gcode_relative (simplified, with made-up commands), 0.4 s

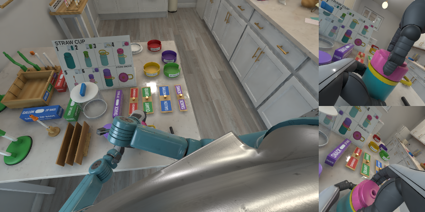R 367 -77 1012, 1 0 -100, 74 -67 0, 66, tips 16 5 124, 22 86 125, 4 87 125. L 364 -79 932, -8 -93 -36, -100 8 0, 63, tips 15 -10 124, 21 -87 126, 4 -89 125. Base. Camera 82 -33 1569, 51 -26 -82, -46 -89 0

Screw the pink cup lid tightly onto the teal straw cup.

T1 G91 G1 X-1.5 Y1.4 Z6.3 A0.0 B-0.1 C8.0 S72.7
T1 M100 (thumb) -0.2 -9.5 -0.1
T1 M100 (index) 0.2 8.0 0.0
T1 M100 (middle) 0.1 7.3 0.1
T2 G91 G1 X0.0 Y0.0 Z0.0 A0.0 B0.0 C0.0 S48.0
